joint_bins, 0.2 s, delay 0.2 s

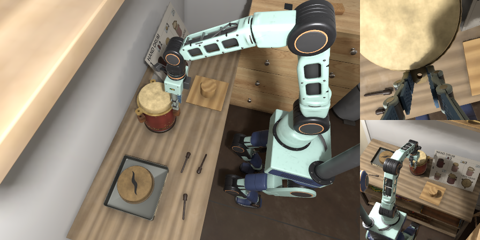R joints -3 20 -2 100 1 59 2, 512 11 195, 2 1 -100, -3 -100 -1, 25. Torso joints 281. Base. Camera 344 481 950, 15 -46 -88, -96 -28 -2

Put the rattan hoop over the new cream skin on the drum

128 128 128 128 128 128 128 72 128 128 128 128
